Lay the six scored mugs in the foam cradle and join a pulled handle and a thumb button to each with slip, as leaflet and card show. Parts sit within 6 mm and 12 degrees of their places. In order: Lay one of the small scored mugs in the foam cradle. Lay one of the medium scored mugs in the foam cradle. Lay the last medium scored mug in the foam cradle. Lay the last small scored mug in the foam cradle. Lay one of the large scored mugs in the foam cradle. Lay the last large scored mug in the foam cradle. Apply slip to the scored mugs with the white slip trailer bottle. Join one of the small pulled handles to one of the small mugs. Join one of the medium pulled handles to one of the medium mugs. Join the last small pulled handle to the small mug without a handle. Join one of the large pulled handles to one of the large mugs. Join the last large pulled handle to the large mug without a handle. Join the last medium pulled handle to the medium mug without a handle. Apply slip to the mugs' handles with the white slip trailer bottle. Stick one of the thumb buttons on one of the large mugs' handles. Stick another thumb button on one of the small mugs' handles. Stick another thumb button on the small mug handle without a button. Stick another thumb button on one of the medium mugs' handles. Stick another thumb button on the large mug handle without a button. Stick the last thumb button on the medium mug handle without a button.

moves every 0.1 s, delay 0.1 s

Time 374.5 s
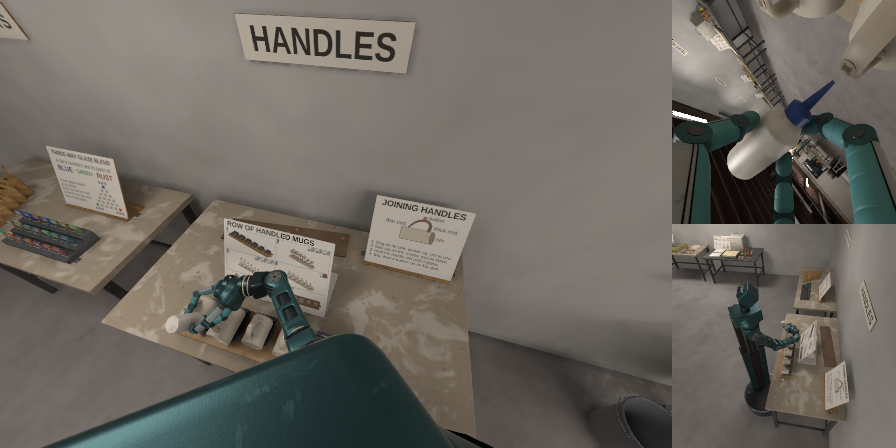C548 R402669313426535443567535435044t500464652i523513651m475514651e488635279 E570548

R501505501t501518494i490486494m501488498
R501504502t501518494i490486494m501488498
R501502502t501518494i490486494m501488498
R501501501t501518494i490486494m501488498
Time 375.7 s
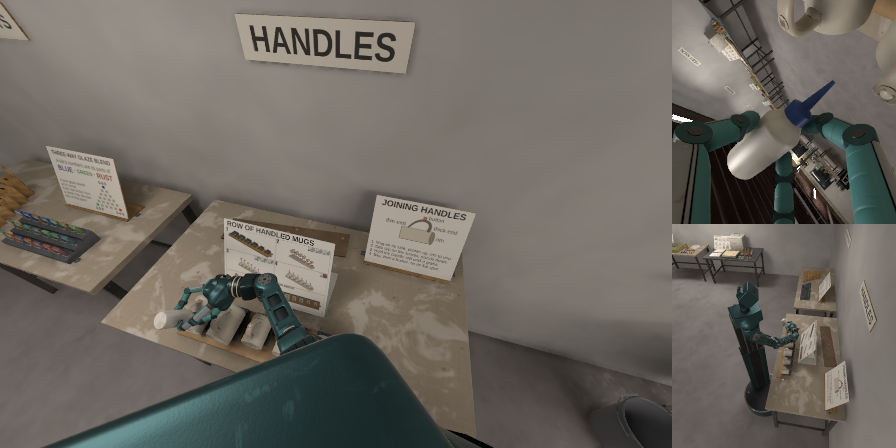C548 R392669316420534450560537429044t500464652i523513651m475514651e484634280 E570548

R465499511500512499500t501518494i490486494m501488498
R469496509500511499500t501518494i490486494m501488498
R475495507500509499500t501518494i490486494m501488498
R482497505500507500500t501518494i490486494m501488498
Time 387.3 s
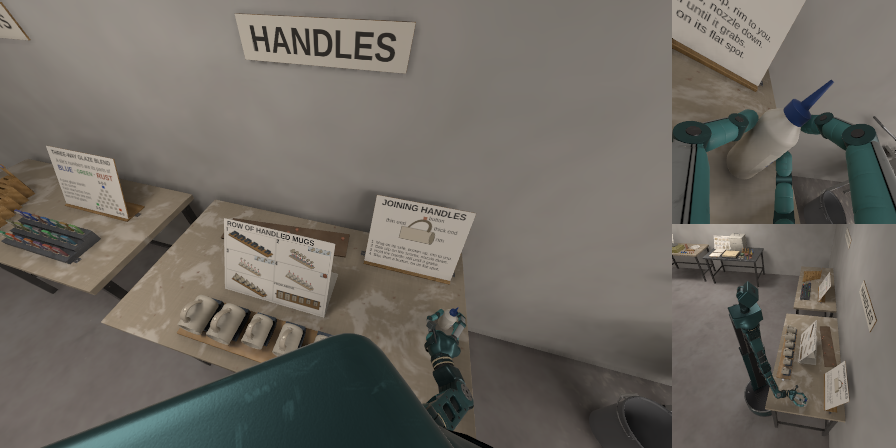C548 R598704328560515578580482442047t500461653i523513652m474515651e538644252 E570548

Rt500498500i503502500m497502500
Rt500493500i513507500m492505501
Rt500494500i513508500m492505501
Rt500498500i509505500m493504501
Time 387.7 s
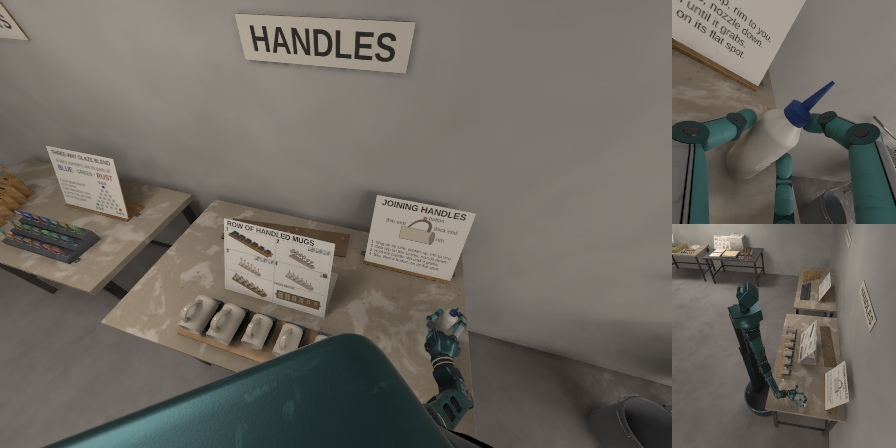C548 R598704328560515578580482442055t500458653i528516652m471517651e538644252 E570548

Rt500502500
Rt500503500
hold
R500499500
R500497500
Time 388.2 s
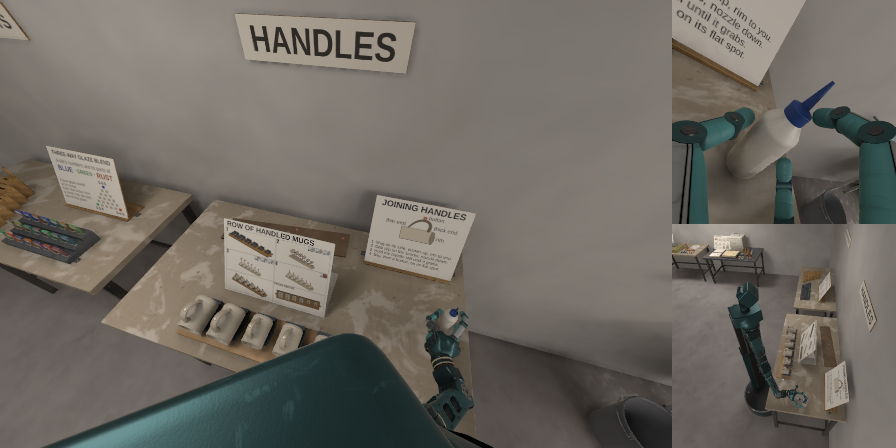C548 R598704328560515578580482442067t500457653i536521652m464521652e538644252 E570548

R500493500
R500487500
R499482499
R500477499
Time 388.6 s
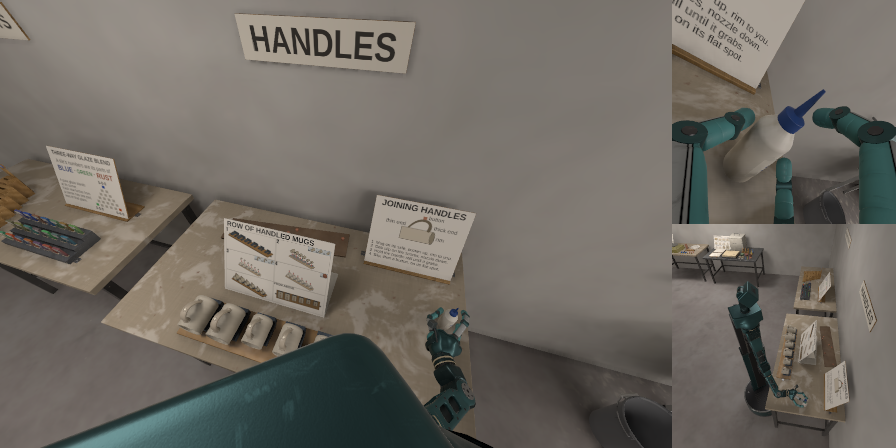C548 R598701328560516578580482443067t500457653i536521652m464521652e534645250 E570548

R500473500
R500472500
R500480500
R500491500
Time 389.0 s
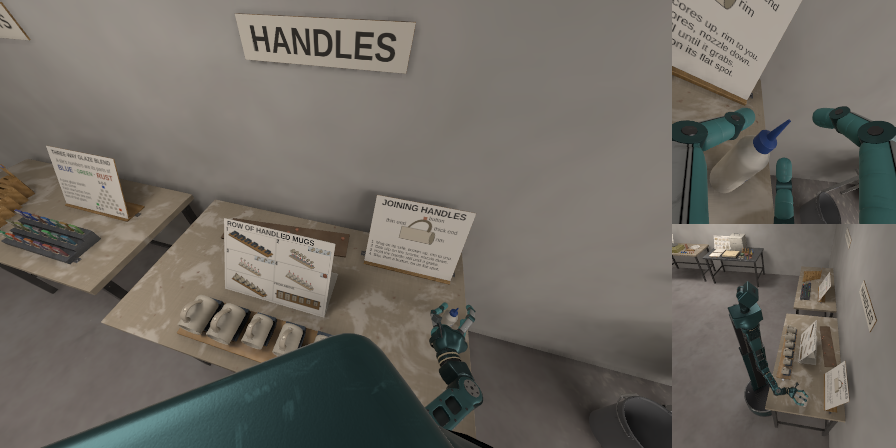C548 R598690328560516578580482443067t500458653i536521652m464521652e526648246 E570548

hold
hold
R501499501t500501500
R502490502t500507500i495497501m505497501
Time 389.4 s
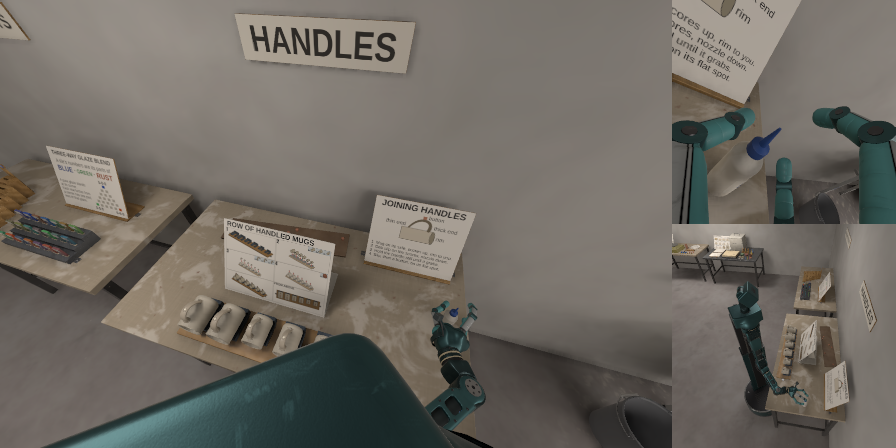C548 R598688328560516578580482443067t500458653i536521652m464521652e525648245 E570548

R504481505500500501500t500512500i490494501m510494501
R509473512500499504500t500513500i490494500m510494500
R514466520500498506500t500512500i489494500m511494500
R516462529500497509500t500503499i496498499m504498499
